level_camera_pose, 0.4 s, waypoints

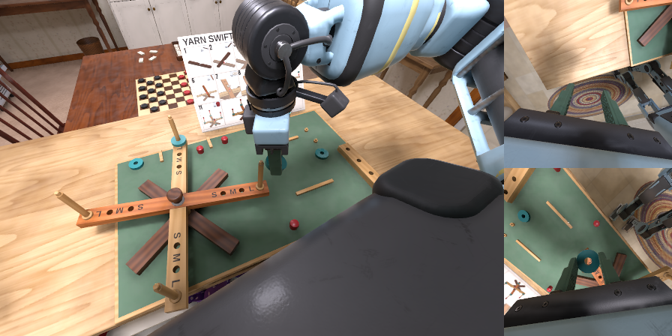R 47 296 257, 14 99 -1, -14 1 -99, 38. L -459 247 8, 0 100 0, 99 0 -16, 50. Base. Head -30 51. Camera 1311, 0 78 62, 100 0 0
R512574314514599499486501401038 L385562252500600500599500484050 B500500500 E500500

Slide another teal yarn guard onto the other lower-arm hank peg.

R487565286505600500486501401032
